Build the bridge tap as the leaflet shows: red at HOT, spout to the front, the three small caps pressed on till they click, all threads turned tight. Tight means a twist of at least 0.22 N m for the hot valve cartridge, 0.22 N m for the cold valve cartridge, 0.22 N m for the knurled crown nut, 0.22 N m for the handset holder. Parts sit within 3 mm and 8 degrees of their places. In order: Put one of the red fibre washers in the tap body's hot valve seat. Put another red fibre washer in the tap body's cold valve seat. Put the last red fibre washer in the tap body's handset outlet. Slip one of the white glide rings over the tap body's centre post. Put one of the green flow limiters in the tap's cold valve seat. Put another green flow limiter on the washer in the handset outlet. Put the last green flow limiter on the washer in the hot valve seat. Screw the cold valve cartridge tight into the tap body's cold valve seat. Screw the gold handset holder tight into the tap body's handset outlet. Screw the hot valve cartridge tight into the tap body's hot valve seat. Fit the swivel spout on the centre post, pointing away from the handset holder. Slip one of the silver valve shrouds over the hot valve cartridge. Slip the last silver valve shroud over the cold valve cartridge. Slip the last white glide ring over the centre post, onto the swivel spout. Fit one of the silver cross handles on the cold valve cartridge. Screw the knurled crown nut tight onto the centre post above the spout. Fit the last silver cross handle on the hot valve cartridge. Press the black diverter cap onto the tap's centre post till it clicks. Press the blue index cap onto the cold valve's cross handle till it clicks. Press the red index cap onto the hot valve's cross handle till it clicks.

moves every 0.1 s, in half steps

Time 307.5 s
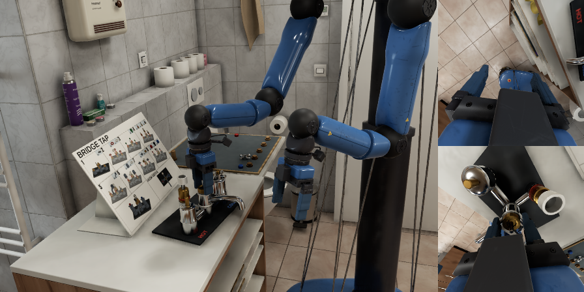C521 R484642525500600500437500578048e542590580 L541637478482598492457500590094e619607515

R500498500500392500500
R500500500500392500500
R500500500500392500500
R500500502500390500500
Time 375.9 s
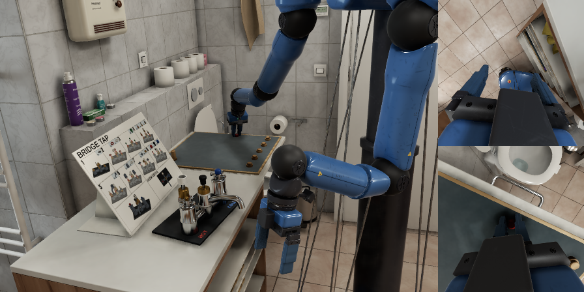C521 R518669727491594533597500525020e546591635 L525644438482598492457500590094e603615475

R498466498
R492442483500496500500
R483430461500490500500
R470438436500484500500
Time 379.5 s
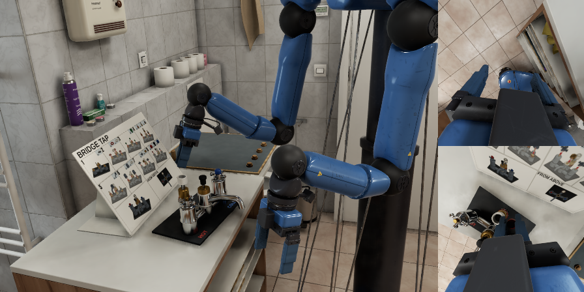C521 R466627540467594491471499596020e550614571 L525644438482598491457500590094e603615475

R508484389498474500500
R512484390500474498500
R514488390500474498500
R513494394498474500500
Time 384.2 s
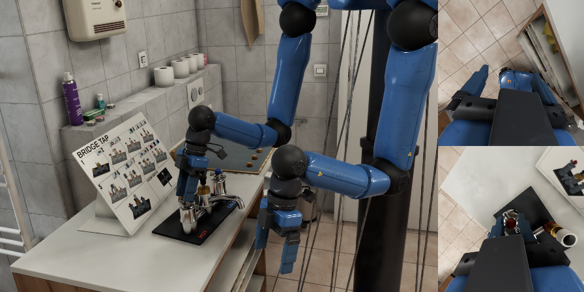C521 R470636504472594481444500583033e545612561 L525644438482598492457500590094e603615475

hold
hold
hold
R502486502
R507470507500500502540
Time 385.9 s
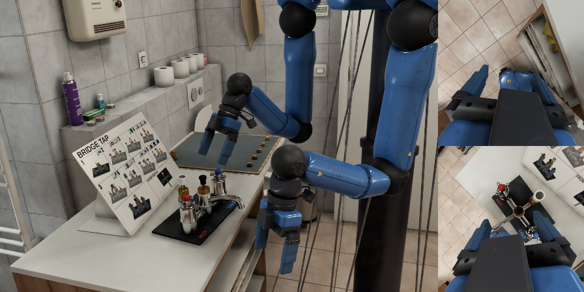C521 R491616524458586472444500583094e566615577 L525644438482598492457500590094e603615475

hold
hold
hold
hold
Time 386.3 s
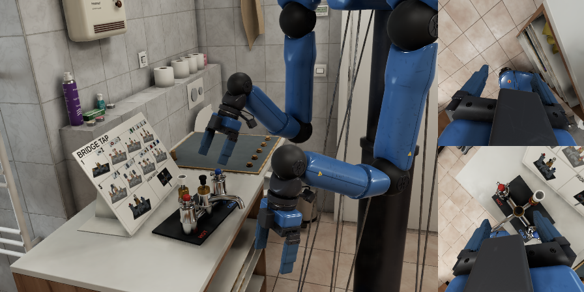C521 R491616524458586472444500583094e566615577 L525644438482598492457500590094e603615475

hold
hold
hold
hold
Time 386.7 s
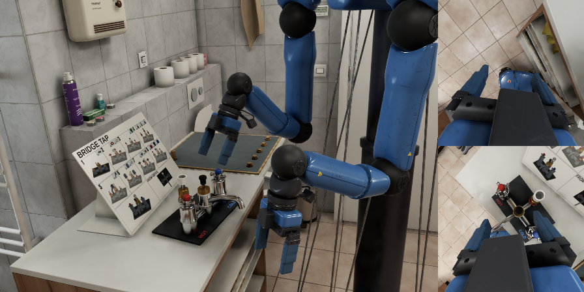C521 R491616524458586472444500583094e566615577 L525644438482598492457500590094e603615475

done
